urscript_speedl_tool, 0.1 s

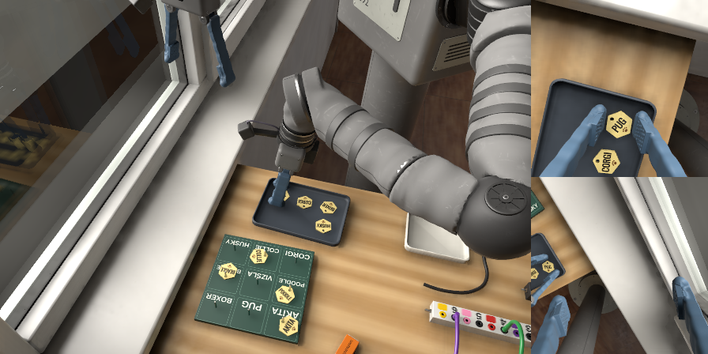R -127 444 692, 0 100 0, -82 0 57, 124. L 29 666 573, -16 99 3, 22 0 98, 34. Camera 1532, 0 74 68, 100 0 0

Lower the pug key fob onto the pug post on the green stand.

speedl(in_tool([0.000, 0.000, 0.000, 0.00, 0.00, 0.00]), a=5) # right
rq_move(0) # right
speedl(in_tool([0.000, 0.000, 0.000, 0.00, 0.00, 0.00]), a=5) # left
rq_move(206) # left
